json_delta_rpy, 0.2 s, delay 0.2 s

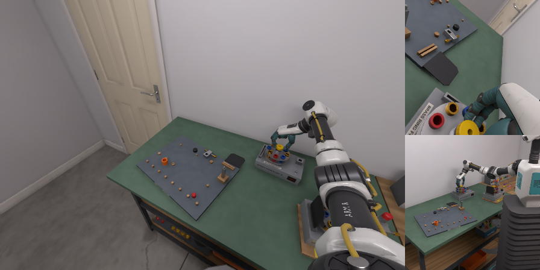R 463 -611 996, 0 0 -100, 83 56 0, 26, tips 15 26 124, 24 67 125, 6 67 125, -10 43 56, -22 42 51. Base. Head -22 38. Camera 75 -39 1524, 72 -29 -62, -38 -93 0

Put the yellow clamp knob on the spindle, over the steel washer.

{"arm": {"position": {"x": 0.9, "y": 0.3, "z": 0.3}, "rotation": {"roll": 0.1, "pitch": -0.1, "yaw": -6.0}, "grip": 0.12}}
